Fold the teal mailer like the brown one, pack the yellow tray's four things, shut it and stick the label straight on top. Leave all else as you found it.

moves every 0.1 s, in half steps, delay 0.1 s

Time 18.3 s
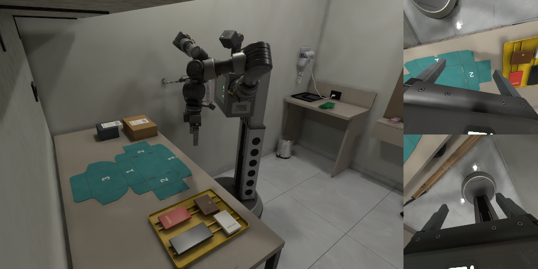C525 R488602582500600500485500599110e466515638 L489608469500600500516500401110e548520462

hold
R500496500 L500496500
R500484500e500484500 L500484500e500484500
R500468500e500466500 L501468502e500468500
R501454502e501454502 L501452502e500456500
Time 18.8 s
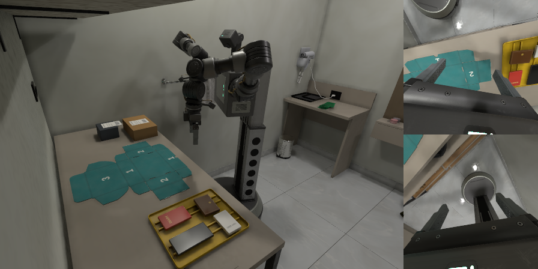C525 R488598582500600500485500599110e466512639 L489604468500600500516500401110e548517462

R501446502e503450503 L501444502e503452503
R501448502e501454502 L500448500e501452502
R500454500e500456500 L500454500e500454500
R500458500e500458500 L500458500e500456500
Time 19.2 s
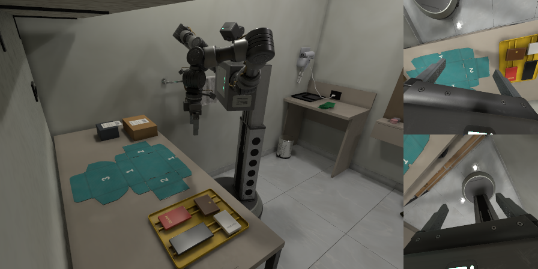C525 R488588582500600500485500599110e466502639 L489594469500600500515500401110e549507462

R500458500e500456500 L500458500e500456500
R500456500e500456500 L500458500e500456500
R500458503e500458500 L501458502e500458500
R500462503e497462500 L501462502e499460498
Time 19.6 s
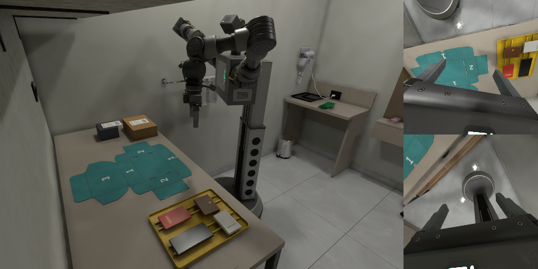C525 R488579582500600500485500599110e467493639 L489585469500600500516500401110e548498463

R500476500e495470497 L500474500e496470495
hold
hold
hold
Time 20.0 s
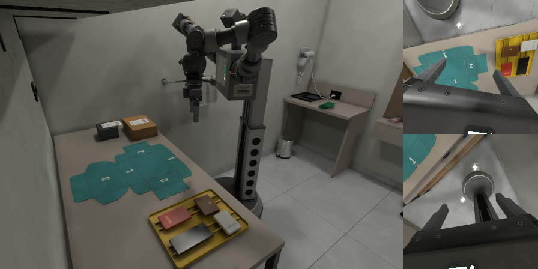C525 R488576582500600500485500599110e466489638 L489582469500600500516500401110e548494462

hold
L500498503
B500500501
B500500507
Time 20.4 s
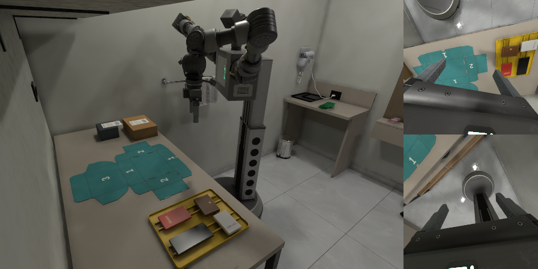C525 R488576582500600500485500599110e466489638 L489582469500600500516500401110e548494462

B500500515
B500500525
L504500499 B500500534
B500500543
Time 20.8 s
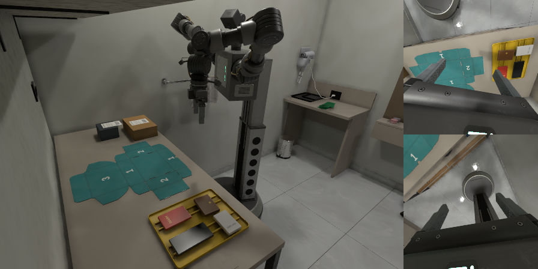C525 R489576578500600500480500598110e465489635 L496582465500600500521500402110e554494462

L504498499 B500500550
B500500557
L502500499 B500500563
B500500568
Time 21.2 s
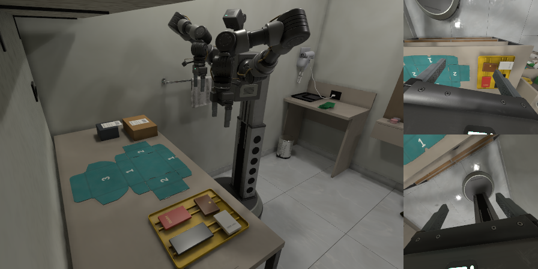C525 R495576567500600500465500593110e462489620 L520581456500600500536500407110e576494462

L503500500 B500500574
B500500578
R503498500 B500500580
B500500584
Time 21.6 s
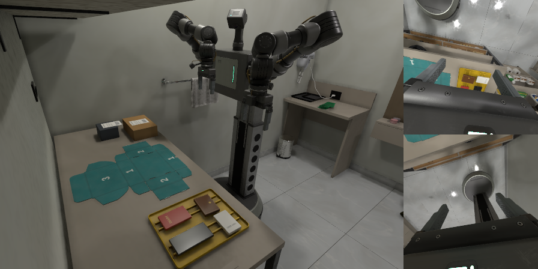C525 R506576553500600500445500583110e462489598 L555582450500600500555500417110e607494468

L501498502 B500500583
B500500584
R501500502 B500500582
B500500580
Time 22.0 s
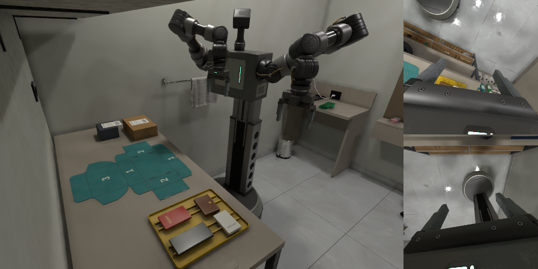C525 R524576540500600500424500565110e470489568 L599582454500600500576500435110e648494488

B500500577
B500500571
B500500566
B500500561
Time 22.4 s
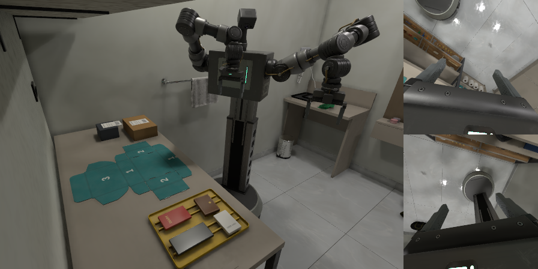C525 R540576533500600500412500547110e481489549 L631582466500600500588500453110e672494509

L497498500 B500500555
L497498500 B500500546
R497500500 B500500538
L497500500 B500500529
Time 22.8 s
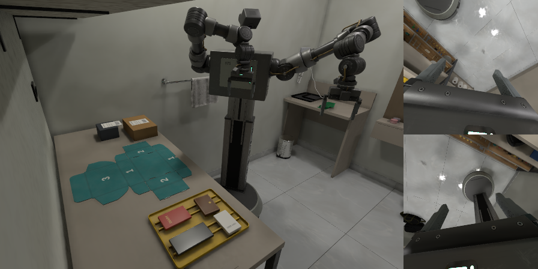C525 R550576531500600500406500535110e489489540 L649582476500600500594500465110e683494523

B500500520
L496500498 B500500512
R496500501 L496498498 B503500504
B512500500
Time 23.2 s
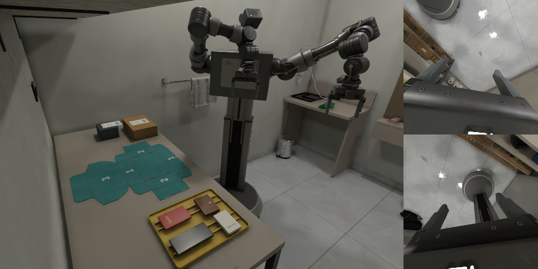C525 R554576530500600500405500530110e493489535 L656582480500600500595500470110e688494531

B525500499
B539500499
B550500499
B557500499
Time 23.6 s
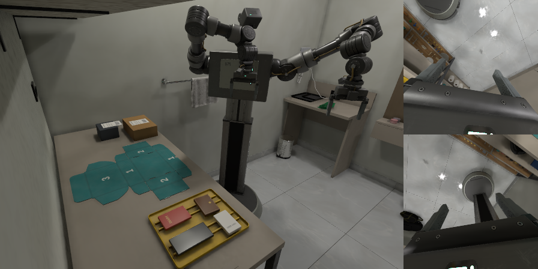C525 R550575519500600499405500530110e490489526 L652581469500600499595500470110e685494521

B562500499
L498500501 B561500500
B558500500
R501498504 B552500500
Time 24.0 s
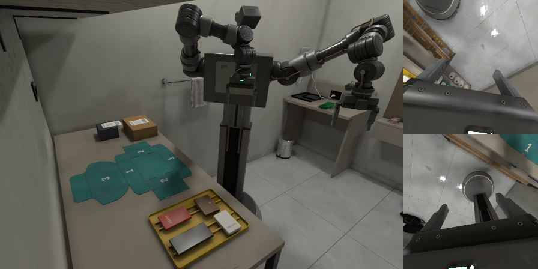C525 R542576493500600500405500530110e482489502 L644582443500600500595500470110e677494497

B543500500
B531500500
B516500500
B504500496
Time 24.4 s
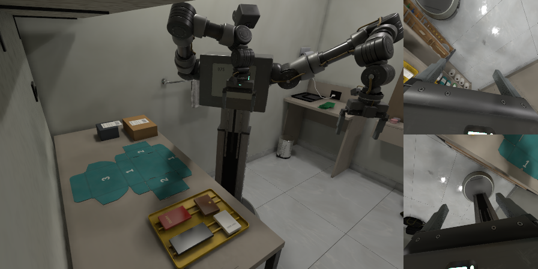C525 R536576476500600501405500530110e476489483 L638582426500600501595500470110e671494478

B499500487
B499500474
L496498498 B500500461
L491502489 B500500450
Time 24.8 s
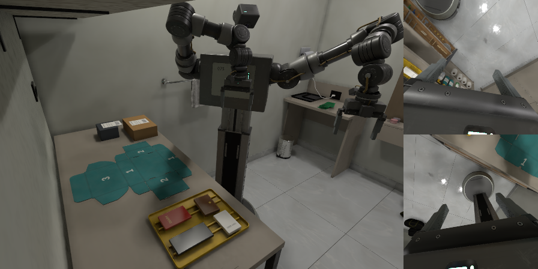C525 R532575480500600500407500537110e472489488 L631581423500600500593500464110e666494470

B500500440
R496500501 B500500433
B500500427
L499496506 B500500423
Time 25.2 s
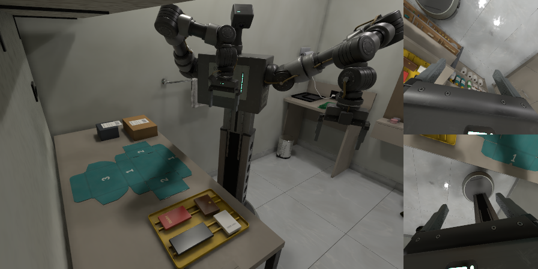C525 R519576482500600500414500552110e463489499 L606582409500600500586500449110e652494454

B500500423
B500500424
L499502498 B500500427
B500500431
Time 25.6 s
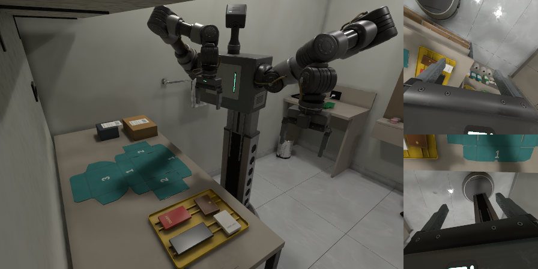C525 R502576490500600500428500570110e452489519 L571582400500600500572500431110e626494433

B500500439
L503498503 B500500449
B500500460
B500500472
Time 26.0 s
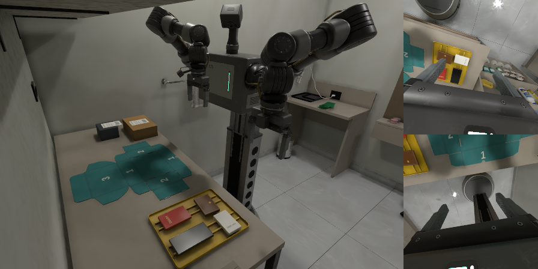C525 R491576500500600500442500582110e446489540 L542581398500600500558500419110e598494419

L504500499 B500500485
R503500497 L506500501
L506500501
hold
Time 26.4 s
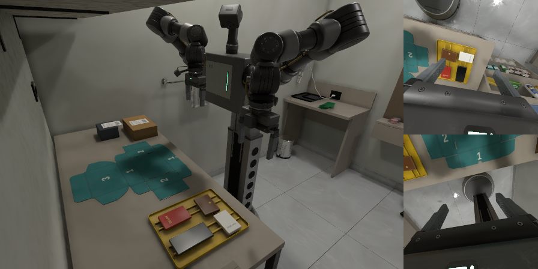C525 R490576501500600500444500583110e446489542 L538582398500600500556500417110e595494417

hold
hold
hold
hold
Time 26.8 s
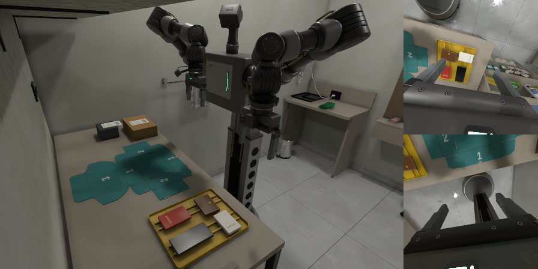C525 R490576501500600500444500583110e446489542 L539582398500600500556500417110e595494417

hold
hold
hold
L502498499500504503500
L506498498501506507500
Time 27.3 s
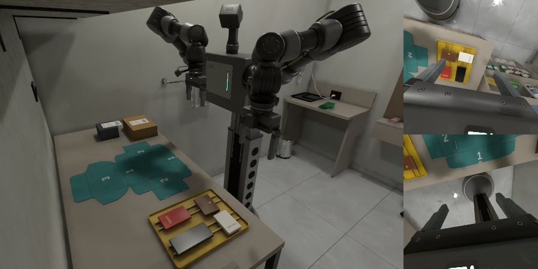C525 R490576501500600500444500583110e446489542 L539581398499600500555500416110e596494417

L510498497502510512500e538516505
L512498495503514516500e545520507
L509500495502518519500e552526506
L503502497502520522500e556536505
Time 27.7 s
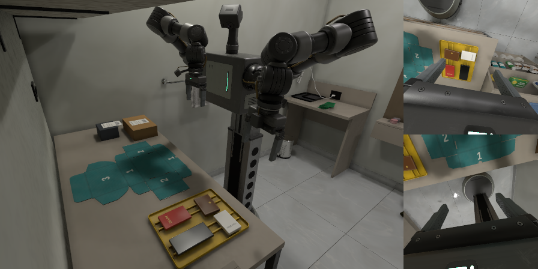C525 R490576501500600500444500583110e446489542 L541581397491600502548506413110e602497418

L500504500500524526500
L494508502500530528500e558556504
L485508504499534530500e548556502
L475508508497536531500
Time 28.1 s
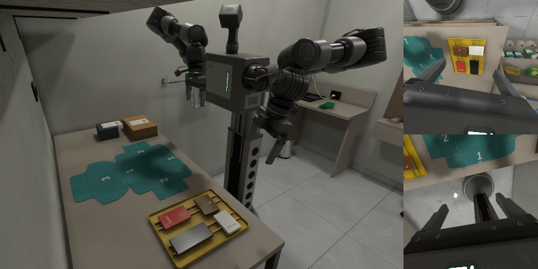C525 R490576501500600500444500583110e446489542 L540583397470595507525515404110e617510419

L465508511494538534500
L457506514492538535500e528574493
L452502517491540533500e515574487
L446500519490540532500e502568483
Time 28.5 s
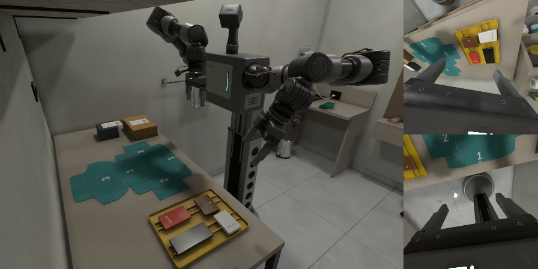C525 R490576501500600500444500583110e446489542 L533584400452587513497513401110e622521418

L444496520489538530500e494558484
L445492522487534529500e490554485
L450490521486532524500e487542485
L456490519488526520500e483532486
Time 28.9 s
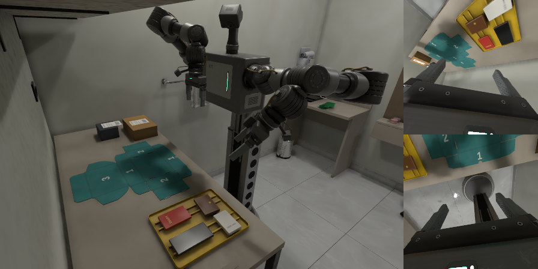C525 R490576501500600500444500583110e446489542 L521583404439577521469501405110e621534415

L464492516490522516500e484528487
L472490513493516514500
L482494507496510508500
L493496504498504504500
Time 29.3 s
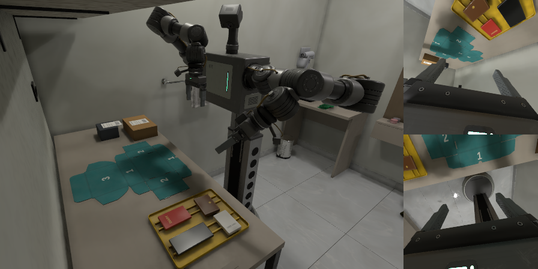C525 R490576501500600500444500583110e446489542 L514581407435571525456491411110e618540412

hold
hold
hold
hold
L498502501
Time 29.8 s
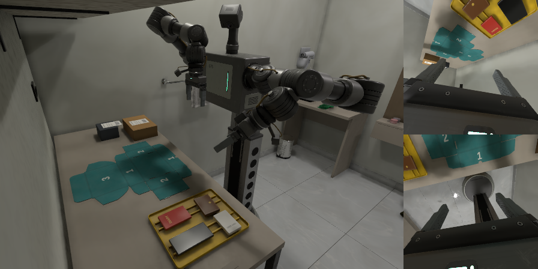C525 R490576501500600500444500583110e446489542 L514581407434571525455490411110e618540412

L493508501498502501500
L483516504498506501500
L471526506498512504500
L458538512497516505500
